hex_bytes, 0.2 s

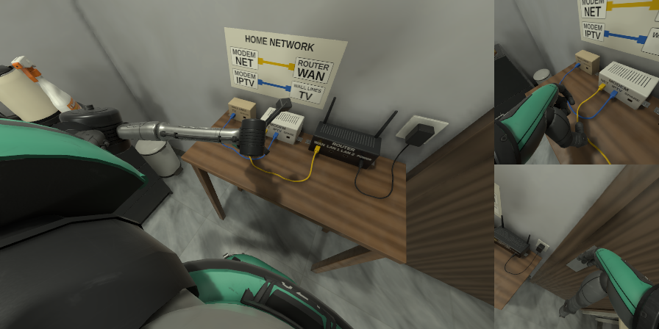R 535 2 106, 0 100 0, 48 0 88, 96, tips 15 -12 123, 21 106 124, 4 106 125, -13 107 122, -28 104 102. L 19 400 379, 37 90 25, 61 -2 -80, 24, tips 16 -20 106, 16 -74 108, 7 -43 74, -10 -40 66, -22 -39 60. Base. Head 29 48. Camera 520, -4 80 60, 100 4 0

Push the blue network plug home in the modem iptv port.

8008008008008008000008008008008008008008008008008008008008008008007908407767F18178B0BF9800800800800800800800800800800800800800800800800800800800800
